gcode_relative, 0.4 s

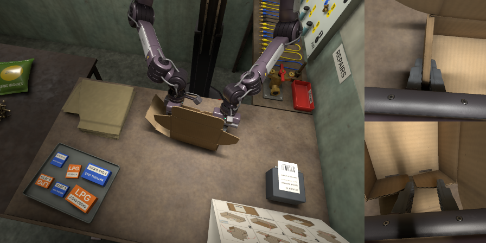R 539 -82 83, 25 -2 -97, 96 -11 25, 36. L 556 126 41, 42 -5 -90, -12 -99 0, 9. Base. Camera 969 6 857, -48 -6 -87, -17 98 3

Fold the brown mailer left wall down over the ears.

T1 G91 G1 X0.1 Y-0.2 Z0.0 A0.0 B0.0 C0.0 S36.5
T2 G91 G1 X0.0 Y-0.5 Z-16.5 A0.0 B0.0 C0.0 S7.1
